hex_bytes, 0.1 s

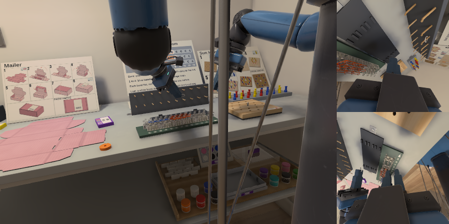R 166 120 660, -39 92 0, 68 29 -67, 12. L 25 152 751, 48 79 38, 35 -57 75, 0. Base. Camera 250, -2 28 96, 100 8 0

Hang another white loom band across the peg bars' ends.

7DA78183F86F7848D5DF48007D37F17EE7C7739FFF8008007FC
